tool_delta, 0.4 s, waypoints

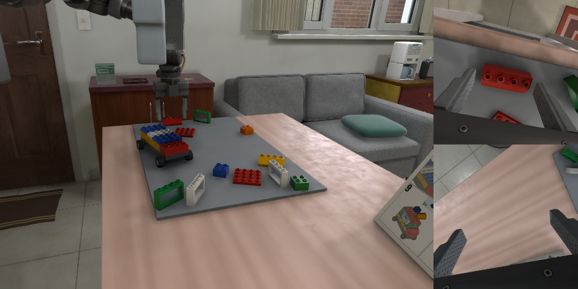R -47 22 302, 0 100 0, 2 0 100, 110. L -148 316 1020, 0 100 0, 94 0 33, 76. Base. Camera 1184, 1 38 92, 100 -2 0

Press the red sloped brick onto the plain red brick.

R500500500 L500500513500500500475 B500500500
